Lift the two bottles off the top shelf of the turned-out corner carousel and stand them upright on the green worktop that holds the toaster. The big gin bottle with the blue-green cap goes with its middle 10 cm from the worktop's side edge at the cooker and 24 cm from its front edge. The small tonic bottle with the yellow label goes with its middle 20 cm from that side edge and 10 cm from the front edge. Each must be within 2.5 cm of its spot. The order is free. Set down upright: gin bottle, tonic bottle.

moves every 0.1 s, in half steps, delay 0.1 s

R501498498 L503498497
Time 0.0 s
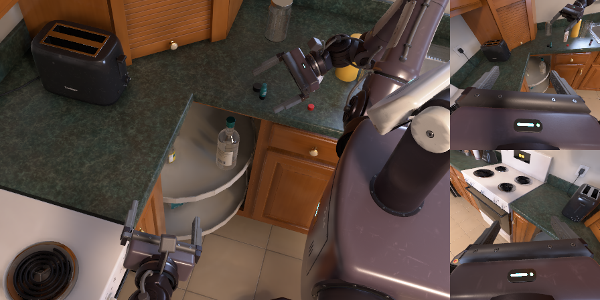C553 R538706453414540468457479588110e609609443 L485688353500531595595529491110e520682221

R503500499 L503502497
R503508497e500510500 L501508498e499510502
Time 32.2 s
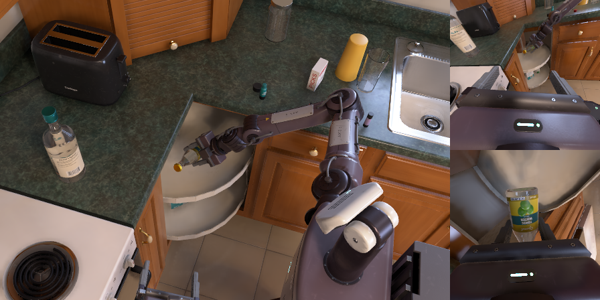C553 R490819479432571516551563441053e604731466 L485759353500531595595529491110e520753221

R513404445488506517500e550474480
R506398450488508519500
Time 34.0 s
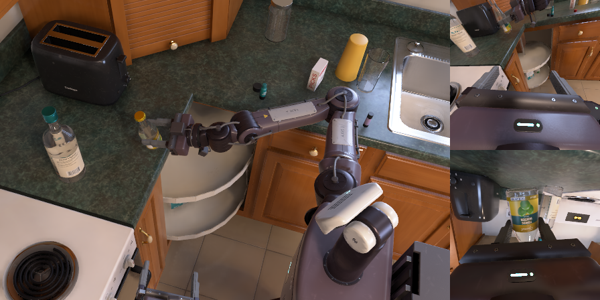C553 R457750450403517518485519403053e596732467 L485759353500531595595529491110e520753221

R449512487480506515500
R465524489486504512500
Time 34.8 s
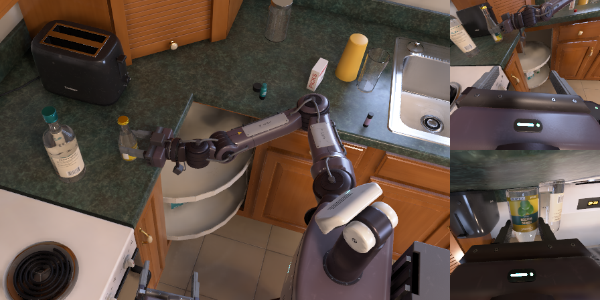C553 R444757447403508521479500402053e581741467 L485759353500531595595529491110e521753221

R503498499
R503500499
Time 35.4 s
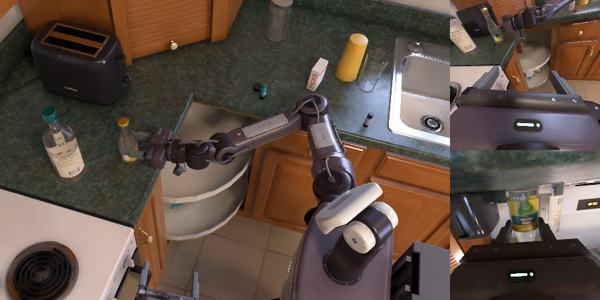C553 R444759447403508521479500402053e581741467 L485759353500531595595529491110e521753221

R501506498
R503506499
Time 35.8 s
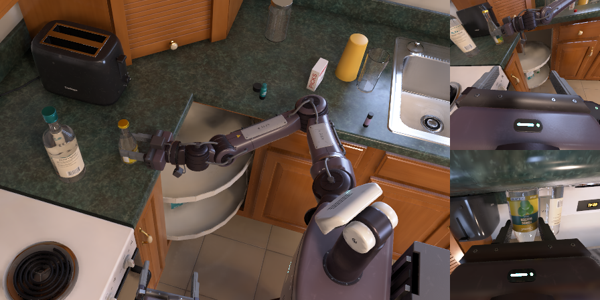C553 R444760447403508521479500402053e581742467 L485759353500531595595529491110e521753221

R503498499500500500500
hold
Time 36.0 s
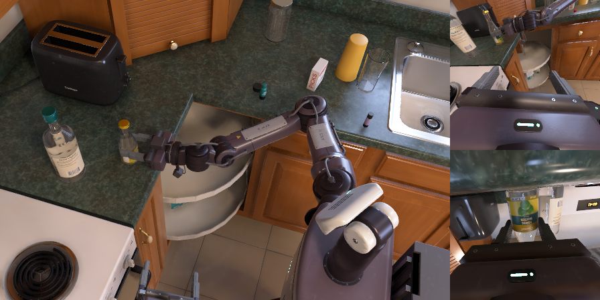C553 R444761446403507521479500402053e580742467 L485759353500531595595529491110e521753221

hold
hold
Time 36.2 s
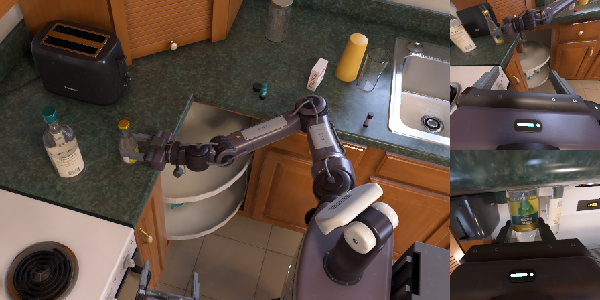C553 R444761446403508521479500402053e581742467 L485759353500531595595529491110e520753221

hold
hold
R501498498500500500537
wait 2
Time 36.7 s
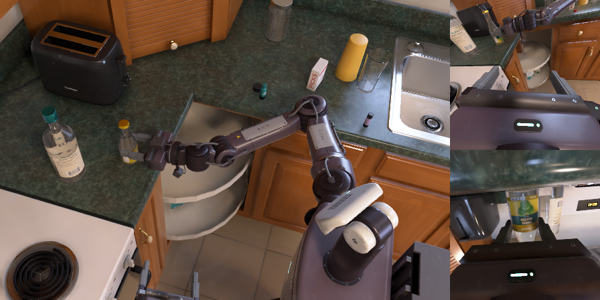C553 R444761446403508521479500402053e580742467 L485759353500531595595529491110e520753221

hold
hold
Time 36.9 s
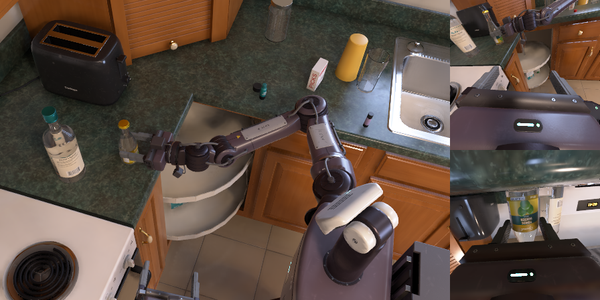C553 R444760446403508521479500402068e580742467 L485759353500531595595529491110e520753221

hold
hold
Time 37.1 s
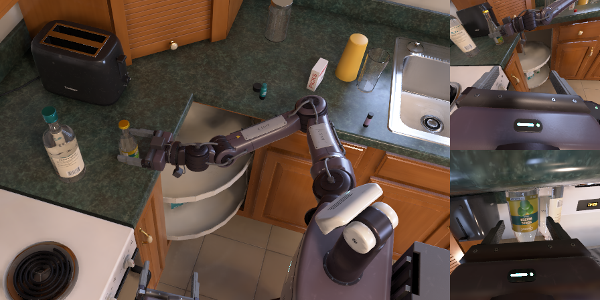C553 R444760446403508521479500402090e580742467 L485759353500531595595529491110e520753221

R514496497
R531490494
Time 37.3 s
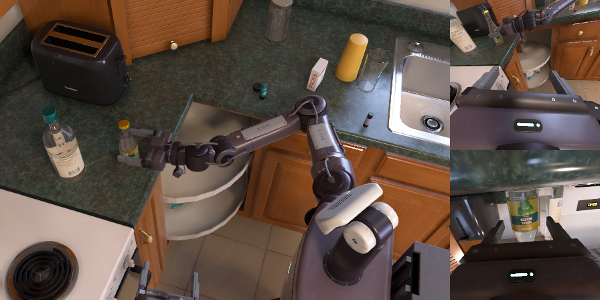C553 R444760446403508521479500402090e580742467 L485759353500531595595529491110e520753221

R550480489
R568472484
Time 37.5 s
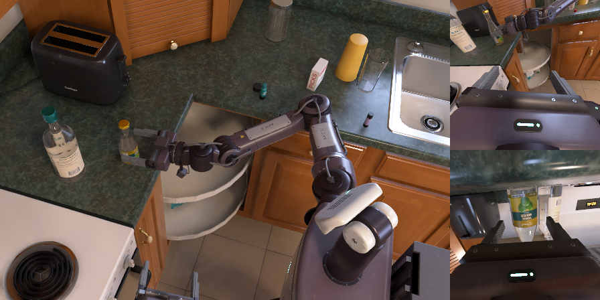C553 R448759446403508521479500402090e583741467 L485759353500531595595529491110e520753221

R568474484
R553480488
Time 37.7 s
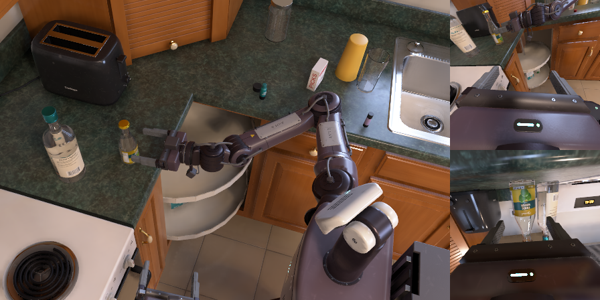C553 R456756444403508521479500402090e589738468 L485759353500531595595529491110e520753221

R532488492
hold
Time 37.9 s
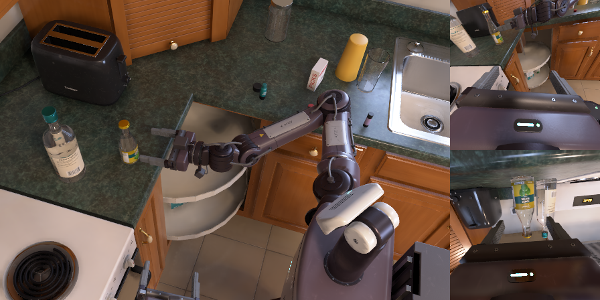C553 R461754443403508521479500402090e595735467 L485759353500531595595529491110e520753221

hold
hold
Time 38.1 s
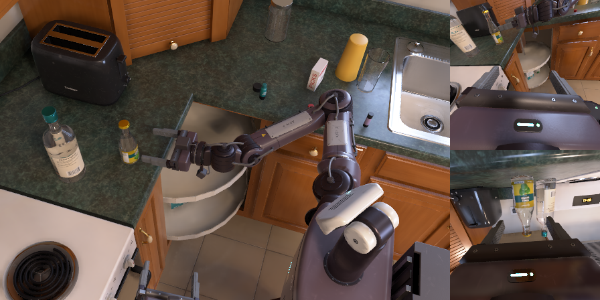C553 R462754443403508521479500402090e596735467 L485759353500531595595529491110e520753221

hold
hold
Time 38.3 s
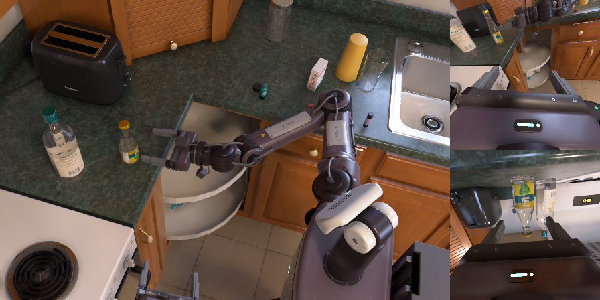C553 R461754443403508521479500402090e596735467 L485759353500531595595529491110e520753221

hold
hold
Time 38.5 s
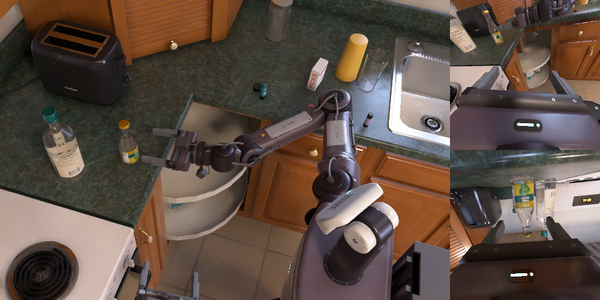C553 R462754443403508521479500402090e596735467 L485759353500531595595529491110e520753221

hold
hold
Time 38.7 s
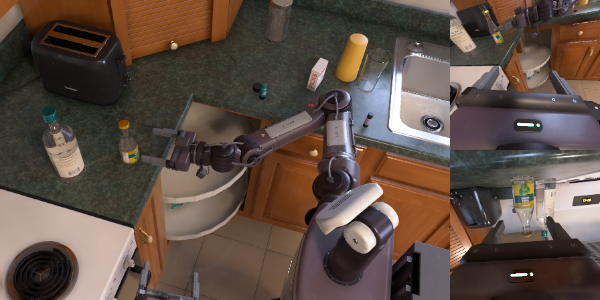C553 R462754443403508521479500402090e596735467 L485759353500531595595529491110e520753221

hold
hold
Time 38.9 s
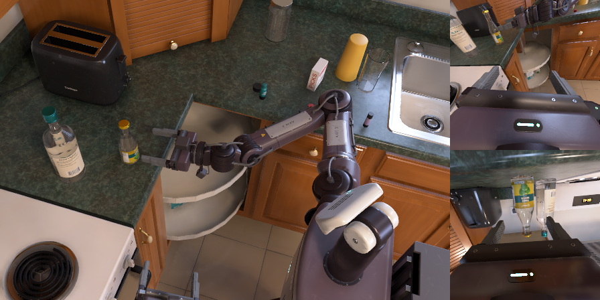C553 R462754443403508521479500402090e596735467 L485759353500531595595529491110e520753221

done
